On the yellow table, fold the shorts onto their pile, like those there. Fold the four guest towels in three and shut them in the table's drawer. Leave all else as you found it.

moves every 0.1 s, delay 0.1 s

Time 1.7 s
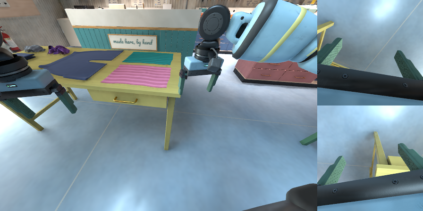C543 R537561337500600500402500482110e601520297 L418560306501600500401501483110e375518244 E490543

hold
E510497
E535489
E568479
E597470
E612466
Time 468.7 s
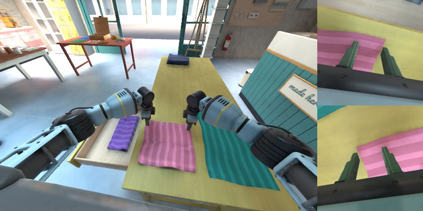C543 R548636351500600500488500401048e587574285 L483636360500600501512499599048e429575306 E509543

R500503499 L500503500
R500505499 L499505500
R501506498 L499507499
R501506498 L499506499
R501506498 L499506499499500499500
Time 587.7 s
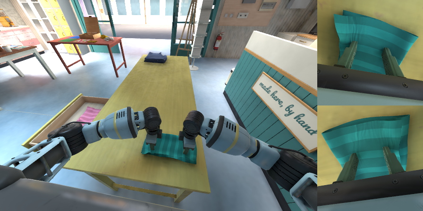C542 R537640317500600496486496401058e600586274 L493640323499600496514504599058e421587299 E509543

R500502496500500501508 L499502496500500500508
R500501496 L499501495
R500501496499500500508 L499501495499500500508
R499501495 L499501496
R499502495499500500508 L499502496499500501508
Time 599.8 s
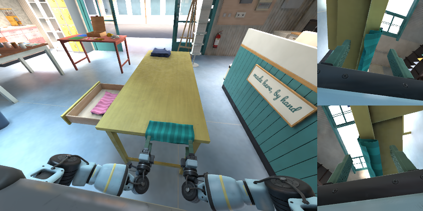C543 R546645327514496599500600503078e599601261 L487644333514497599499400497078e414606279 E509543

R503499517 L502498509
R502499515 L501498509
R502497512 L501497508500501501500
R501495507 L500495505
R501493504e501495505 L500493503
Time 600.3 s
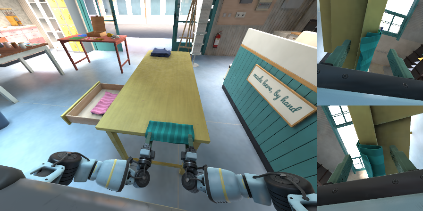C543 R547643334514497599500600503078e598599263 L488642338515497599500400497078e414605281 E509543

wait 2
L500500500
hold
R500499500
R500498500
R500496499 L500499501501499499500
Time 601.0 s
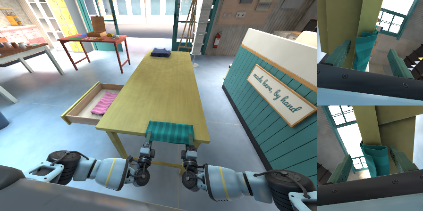C543 R547642335514497599500600503078e599598264 L488641338515497599500400497078e413604281 E509543

R500496497 L500497501
R500497496 L501497500
R499497495 L500497500500500500496
R499498495 L500497500
R499498495 L500497500
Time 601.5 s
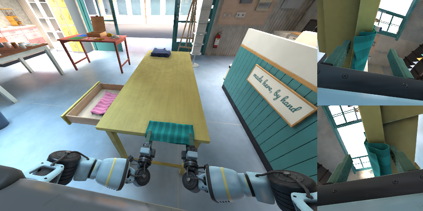C543 R547640333514497599500600503078e600598264 L488640338514496599499400496078e413604282 E509543

R499498495500500500468 L500497499
R500497495 L499497499
R500497495 L499497498500500500470
R500496500 L500500500
hold
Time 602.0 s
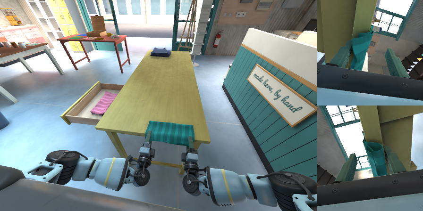C543 R546642330514499599501600500051e600598262 L488638337514496599499400496053e412604280 E509543

hold
R500490500
hold
R500490500504501500505
R500490499504501500510
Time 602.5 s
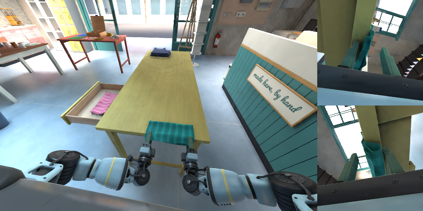C543 R546642331514500599501600500050e600598263 L488639338514496599499400496044e413604281 E509543

R500490497505501501500
R500492495506501501500
R500497493 L500500499
R499497493503500500500
R500501497502500500491
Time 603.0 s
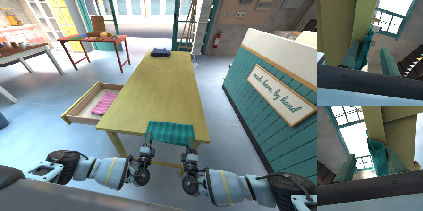C542 R546640329515494599500600506061e600599262 L488639338514496599499400496044e413604282 E509543

hold
hold
hold
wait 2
R499499500499500499490 L500499501500500500494
R499499499497499499500 L500498501499500500500
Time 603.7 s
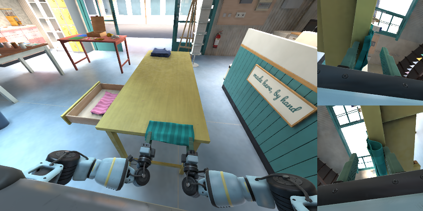C543 R546640329515493599500600507052e600599262 L488639338514496599499400496044e413604282 E509543

R499498499497499500500 L500498500
R500496500498500500500
R500496500499500500484 L499499499500500501488
hold
L500500499
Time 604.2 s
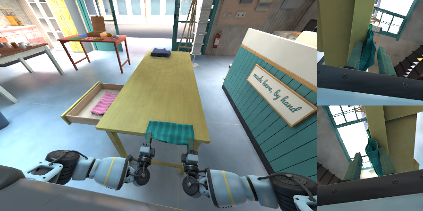C543 R546639329514497599501600503026e601598262 L488638338514497599500400497026e412604282 E509543

hold
hold
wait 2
R500502500499500500488 L500502500498500500488
R501505500497500500500 L500505499497500500500
L500504499498500500500
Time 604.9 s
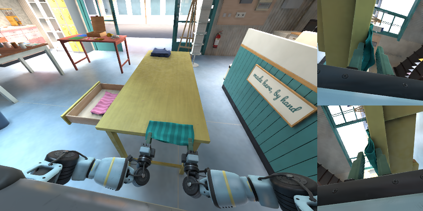C543 R546640329514499599501600501014e602598262 L488639338514499599500400499014e412604281 E509543

R500501500 L500501500
hold
hold
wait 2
R500500500500500501493 L500500500500500500493
R500500500500500500493 L500500500500500500493
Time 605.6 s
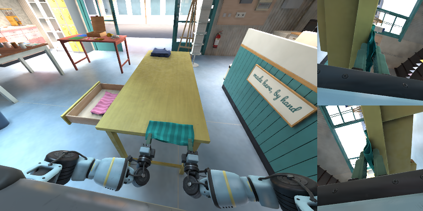C543 R546640329514499599500600501009e602598262 L488639338514500599500400500006e412604281 E509543

hold
R500500500500500500495 L500500500500500500495
hold
hold
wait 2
R500497500497500500500 L500497500497500500500
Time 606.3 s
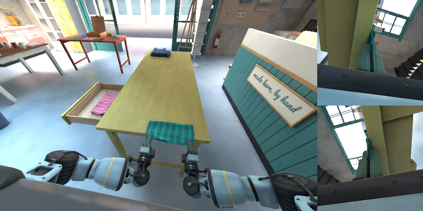C543 R546640329514499599500600500003e602598262 L488639338514500599500400500003e412604281 E509543

R500493500494500501500 L500493500494500501500
R501488501491501502500 L500488501491500502500
R501485501489501502500e512484505 L500486501489500502500
R500483501488500502500e513482506 L500485501488500502500
R500484501487500502500e512484505 L500485500488500502500
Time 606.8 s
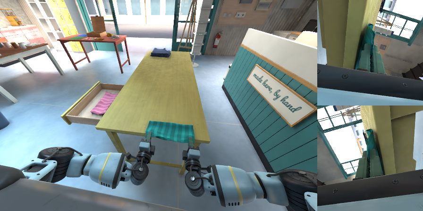C543 R546633329515517597497598483003e607592264 L488633338514518597502402518003e408599284 E509543

R500485501487500502500e511485504 L500484500488500502500
R501484502488500502500e510484505 L500484502488500502500
R501484504488500502500 L500484504488500502500
R501484506487500501500 L501484506487500502500
R501483508487500501500 L502483508487501502500e500481513
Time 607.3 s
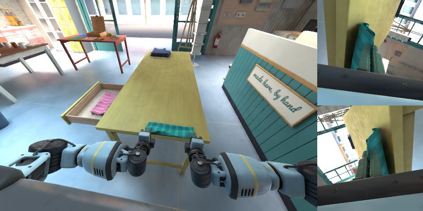C543 R547624331514541590494591460003e612583267 L488624339513540591506409540003e405592289 E509543

R501483508487500502500 L502484509487501502500e501480514
R501483506487500502500 L501483507487500502500
R501484503487500502500 L500484502487500502500
R501482500488500502500 L500482500488500502500
R500482497487500502500 L499482498487500502500
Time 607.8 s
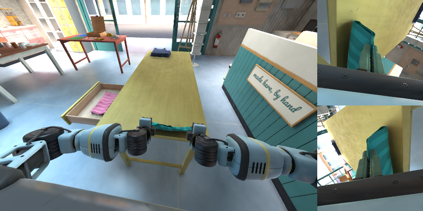C543 R547615333512561578491579439003e614573270 L489615342512561578509421561003e405583295 E509543

R499482496487500502500 L499482496487500502500
R499482495488500502500 L499482495488500502500
R499485495490500501500 L499485495490500502500
R499489496493500501500 L500489495493500502500
R500494497496500501500e500492503 L500495497496500501500
